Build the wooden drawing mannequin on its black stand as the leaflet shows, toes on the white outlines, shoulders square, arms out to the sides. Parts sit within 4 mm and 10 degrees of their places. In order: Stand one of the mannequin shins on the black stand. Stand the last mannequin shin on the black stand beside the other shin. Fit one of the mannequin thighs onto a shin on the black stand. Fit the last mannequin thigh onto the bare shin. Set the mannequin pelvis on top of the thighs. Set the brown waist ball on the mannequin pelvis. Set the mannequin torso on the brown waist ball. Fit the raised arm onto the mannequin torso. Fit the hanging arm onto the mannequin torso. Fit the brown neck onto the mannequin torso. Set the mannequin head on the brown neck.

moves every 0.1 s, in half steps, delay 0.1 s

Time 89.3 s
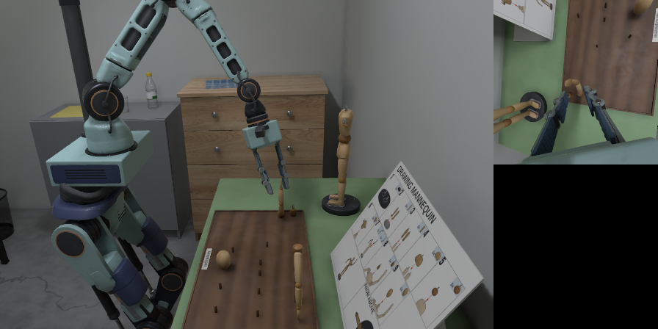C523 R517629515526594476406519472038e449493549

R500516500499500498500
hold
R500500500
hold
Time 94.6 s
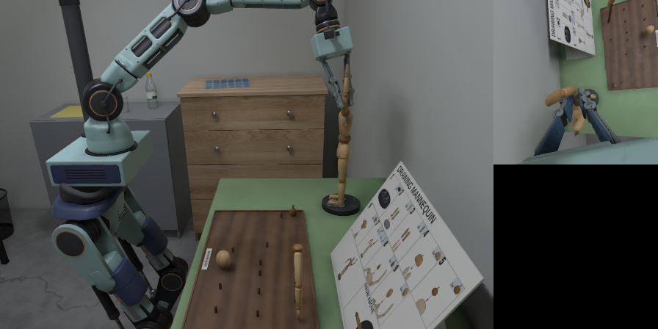C523 R563567518521593469402519490014e461505549

R498510501502500499500
hold
hold
hold
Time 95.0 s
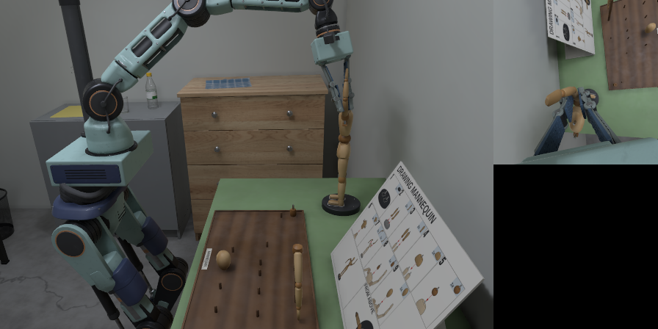C523 R563569518521593470402519490014e461505549

hold
R500504500502500499500
R499510498
R499512498504500498500
R499510498504500498500
R499506498
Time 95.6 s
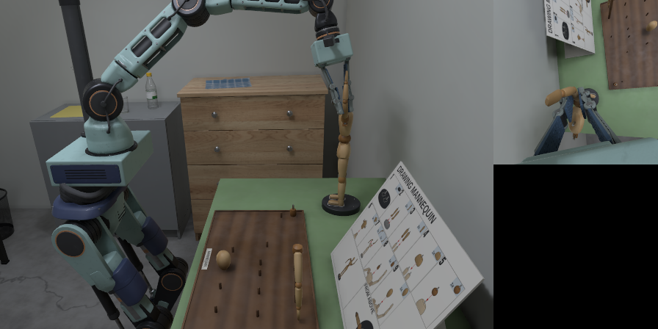C523 R563571518522593471402520491014e461504548

hold
hold
hold
R500500500500500500526
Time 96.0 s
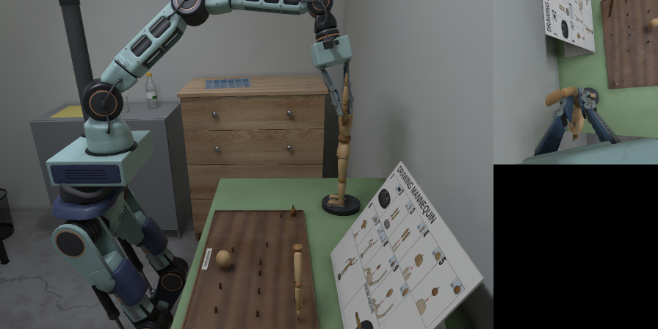C523 R563572518522593472402520491014e461504548

hold
hold
hold
hold
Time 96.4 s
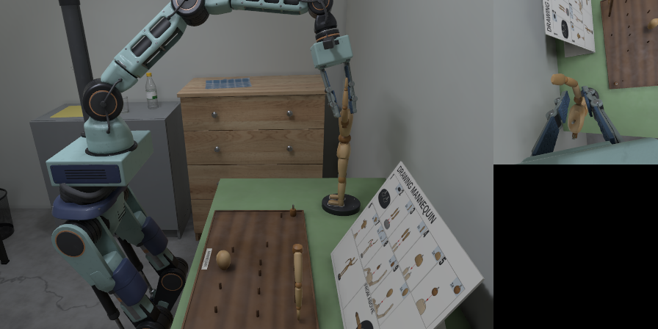C523 R563572518522593472402520491039e461504548

hold
hold
hold
hold
R496478506
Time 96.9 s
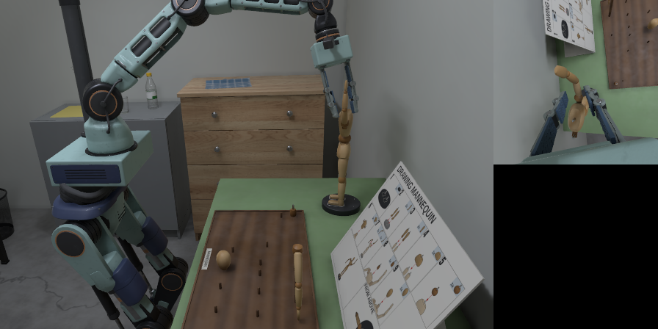C523 R563572518522593472402520491040e461504548

R490456513
R481434517501500502500
R475422517500498506500
R461422505500498506500
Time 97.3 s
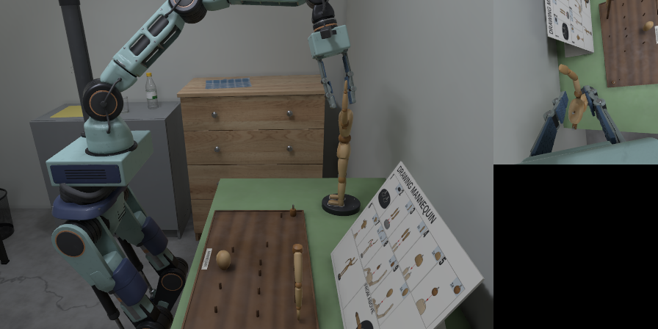C523 R561563520522594472402520491040e458502548

R447438492499498509500
R432470467499498509500
R430510447499498509500
R434536434501496508500
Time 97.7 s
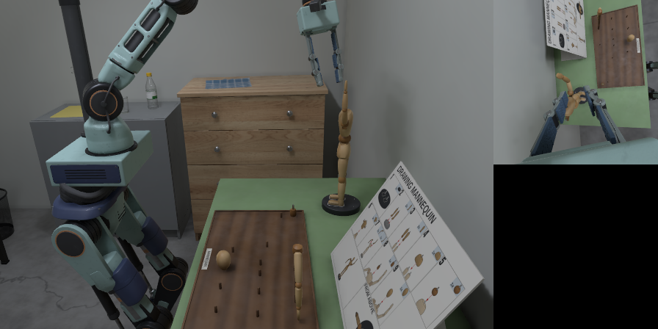C523 R550551518517595472402514489040e451495547

R441548431501496508500
R448552426499498509500
R456554421499498509500
R466554417499496509500
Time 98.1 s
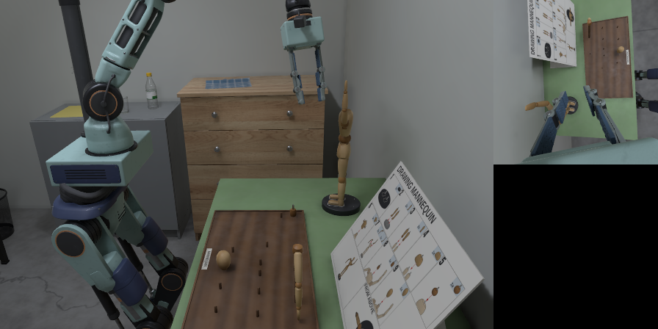C523 R537560503512595473401509486040e443488543

R471554415499496509500
R479552413500496511500
R484554409500496511500
R489552411501496508500
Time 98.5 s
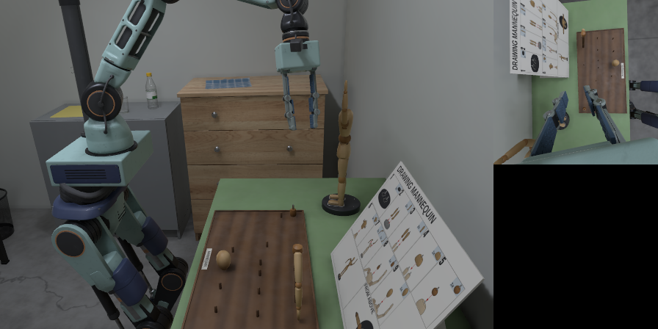C523 R531572484506596473401502484040e447490536

R487552410499496509500
R487552410499496509500
R489552411501496508500
R489552410502496510500
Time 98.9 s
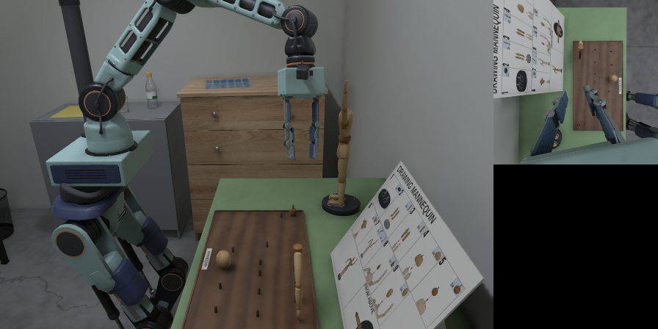C523 R528583464500596473402495481040e455496527

R489552409500496511500
R489552410499496509500
R488552408499496509497
R488552408501496508500
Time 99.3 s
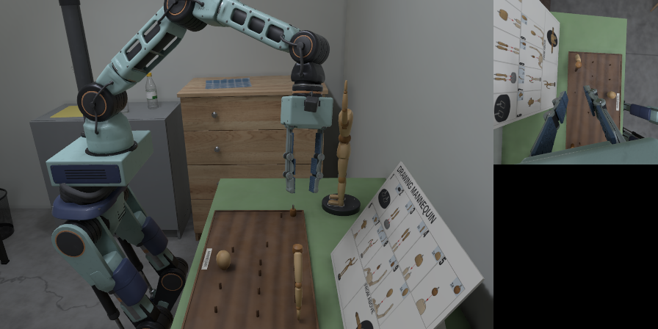C523 R526595445493596474403487478040e463507514

R489552410501496508500
R489550422500496506500
R492550438500498504500
R496542465499498503500
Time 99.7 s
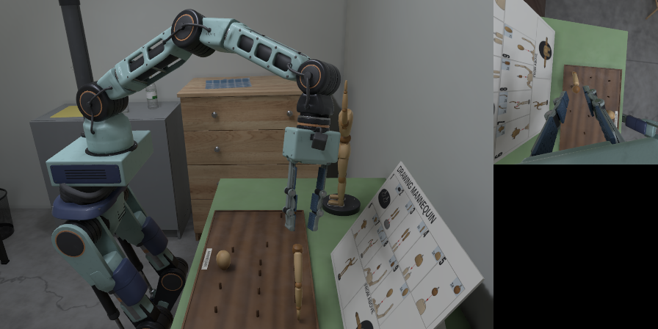C523 R524606425487596475405481475037e468521500

R498532486
R500518496
hold
hold
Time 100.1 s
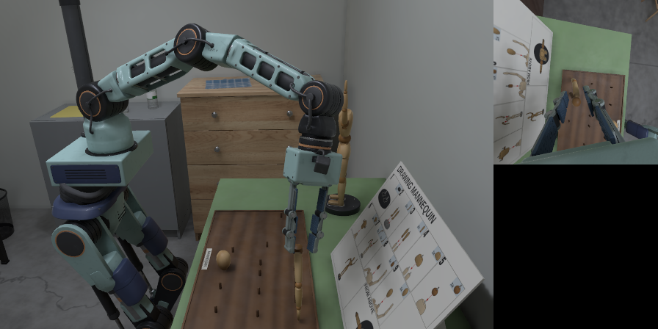C523 R523613421486596475406479474037e470527496

hold
hold
hold
R498518496
R494536492
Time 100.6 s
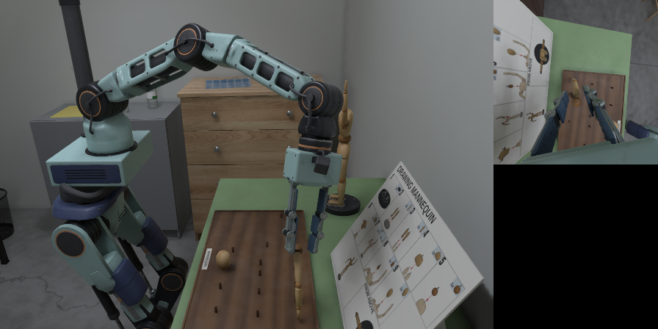C523 R524614420486596474406480474037e470527496

R492548486
R492546486
R494536492
R498524494
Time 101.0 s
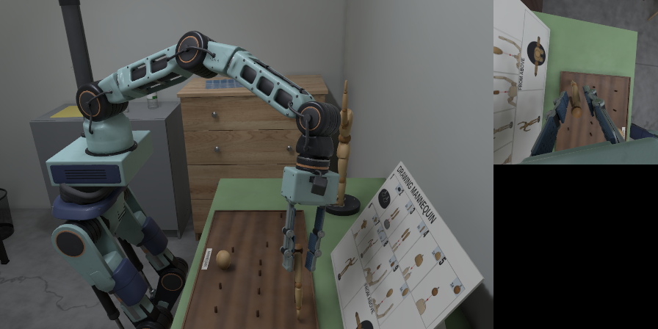C523 R522623418486596475406479474037e471531494

R498512496
hold
hold
R500500500500500500463
hold
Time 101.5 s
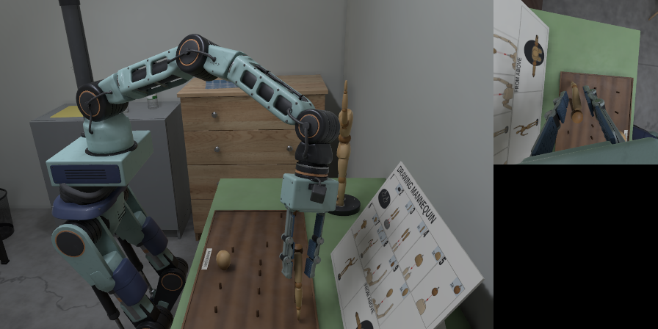C523 R522626417486596475406479474037e471533493

hold
hold
hold
hold
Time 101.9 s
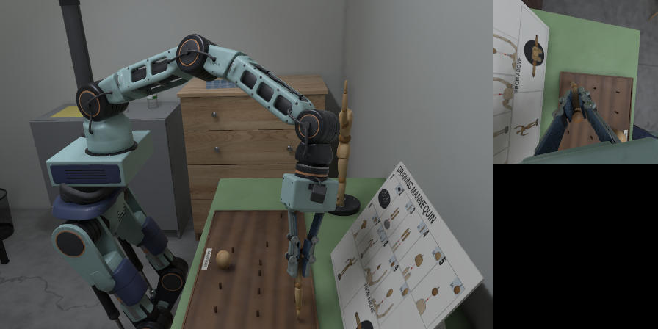C523 R522626417486596475406479474014e471533493

hold
hold
R500496500496500502500
R500488500494500502500
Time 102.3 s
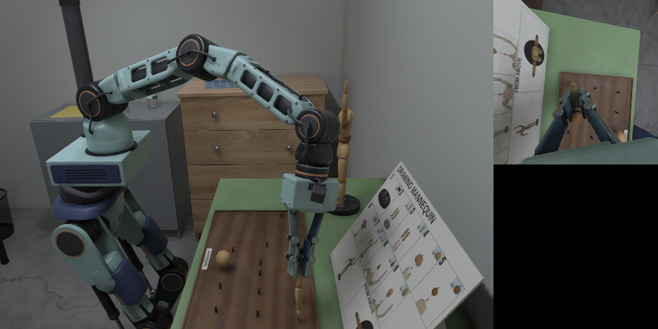C523 R522626417486596475406479474013e471533493

R500470500
R500452500498496501500
R501428502498482501500
R501412508498468501500
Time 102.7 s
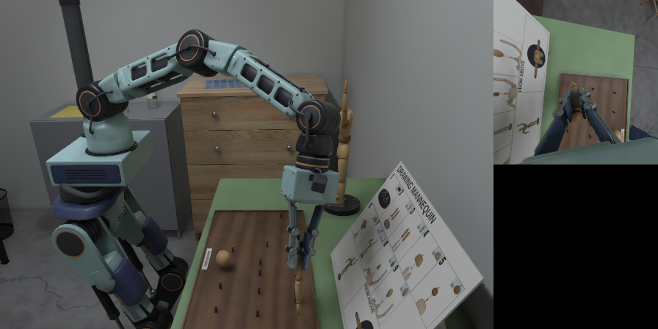C523 R522620417486595472406478474013e470529495

R500402522498460501500
R500400532498456501500
R504406550497454499500
R504418561498456501500e451420555
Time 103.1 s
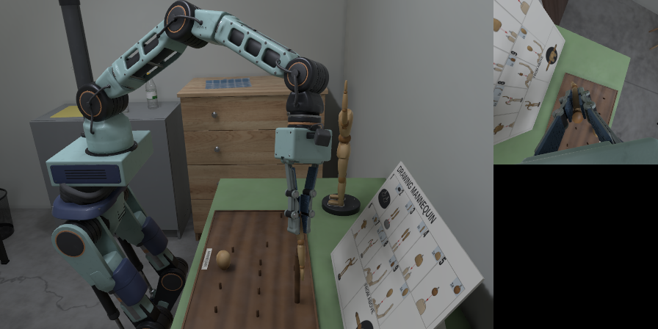C523 R522599421495594467417477449013e463512502

R506430578498454501500e448426558
R506444588500454500500
R506458597500456500500
R508470603499456498500
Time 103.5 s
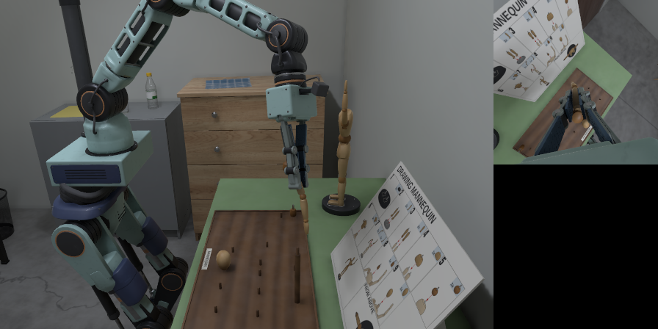C523 R523584437507593465440476424013e451495514

R509480606497454499500
R508484607500456500500
R507486605500456500500
R509486605499456498500
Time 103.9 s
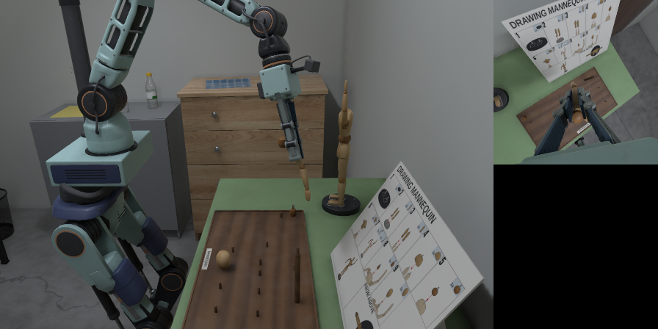C523 R524578460520593468468475409013e438484523

R507486607499454498500
R508486607501454497500
R508486607501454497500
R507486607502456499500
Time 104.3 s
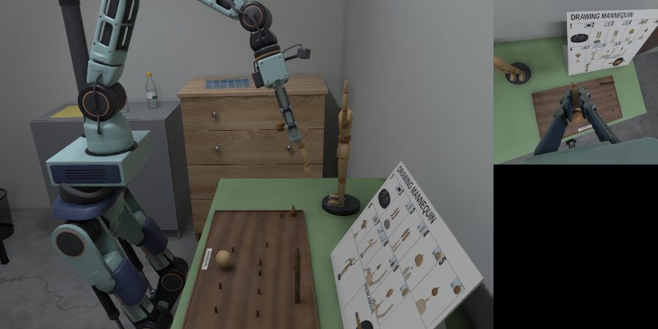C523 R525576483531592475500474403013e426479527

R510486604502456499500
R514488602501456497500
R523486603501454497500
R536486602501452497500
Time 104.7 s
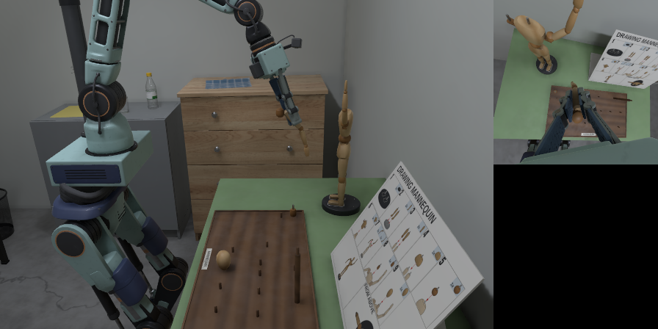C523 R527572506539591487531474409013e420476529

R553486593501446497500
R566488581503440497500
R577488570503436497500
R586488562503434497500
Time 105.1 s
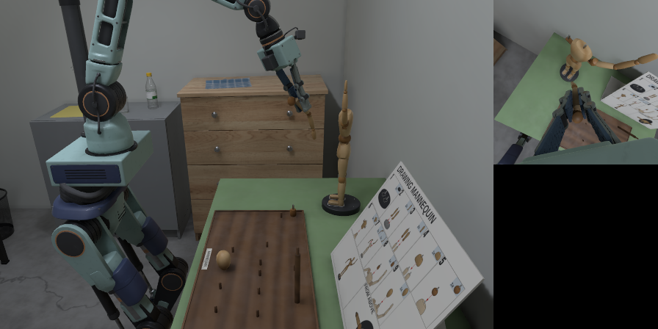C523 R537569527542591504564473428013e425478529

R590488556505432496500
R589490554505434496500
R586490551505438496500
R585494549505440496500
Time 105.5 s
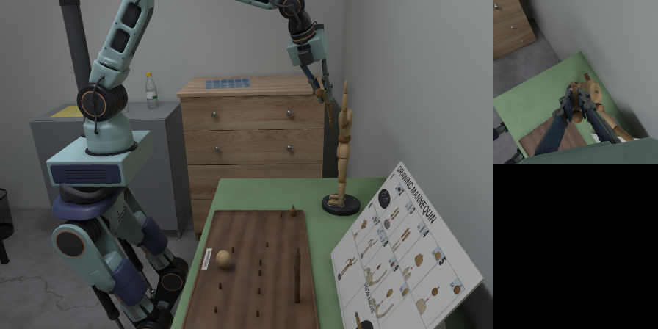C523 R556567540536590525590473467013e444488523

R571514540503452497500
R556536531503468497500
R534542520503484497500
R515536511501494497500
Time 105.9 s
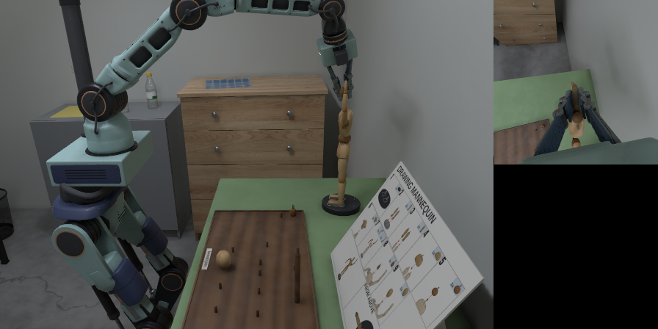C523 R571569549525589539596473500013e465507521

R503520503
hold
hold
hold
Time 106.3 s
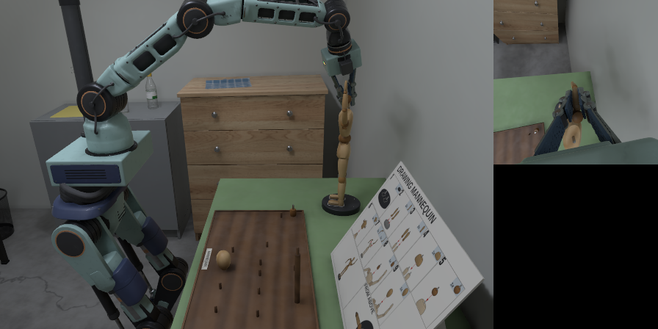C523 R573575551525588540596472503013e467510520

hold
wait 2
R501514502
R502526504499500498500
R502528506
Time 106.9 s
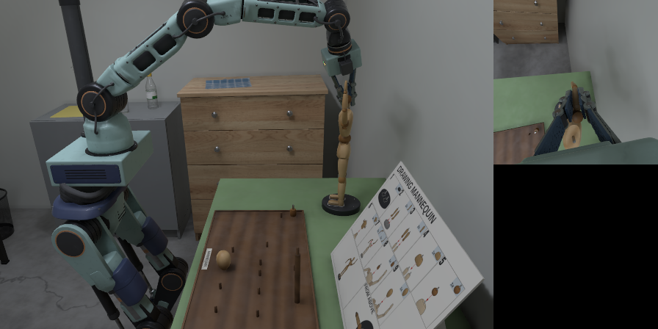C523 R573575551525588540596472503013e467510520

R502518504
R501510502
hold
hold
